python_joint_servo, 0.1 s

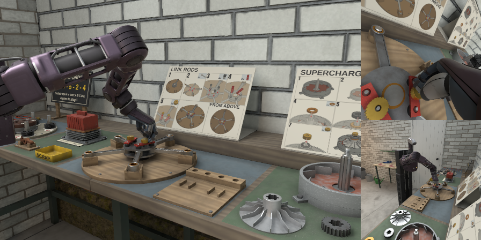R joints 112 21 -128 107 69 -77 129, 525 -103 89, 1 0 -100, 76 -65 1, 0, tips 25 47 97, 19 49 104, 6 51 104, -9 36 47, -18 35 42. Torso joints 629. Base. Camera -120 -917 384, 69 69 -22, 70 -71 -1
arm.servo_j([1.959, 0.375, -2.242, 1.866, 1.204, -1.341, 2.259])
arm.gripper.move(0.000)
arm.move_thumb(0.025, 0.047, 0.097)
arm.move_index(0.019, 0.049, 0.104)
arm.move_middle(0.006, 0.051, 0.104)
arm.move_ring(-0.009, 0.036, 0.047)
arm.move_little(-0.018, 0.035, 0.042)
torso.move(0.629)
base.move(0.000, 0.000, 0.000)

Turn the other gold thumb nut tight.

arm.servo_j([1.961, 0.371, -2.244, 1.857, 1.218, -1.340, 2.247])
arm.move_thumb(0.016, 0.051, 0.095)
arm.move_index(0.018, 0.040, 0.101)
arm.move_middle(0.005, 0.040, 0.099)
